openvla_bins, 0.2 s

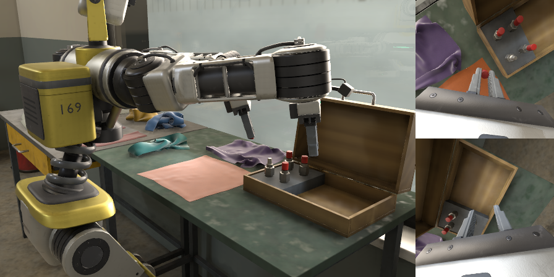R 251 21 938, 15 96 24, -27 28 -92, 41. L 124 -17 1147, 32 92 23, -12 28 -95, 16. Base. Camera 1207, -1 -96 -28

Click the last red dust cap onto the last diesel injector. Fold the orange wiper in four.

136 130 114 129 140 137 95 141 136 100 127 136 130 0 128 128 128
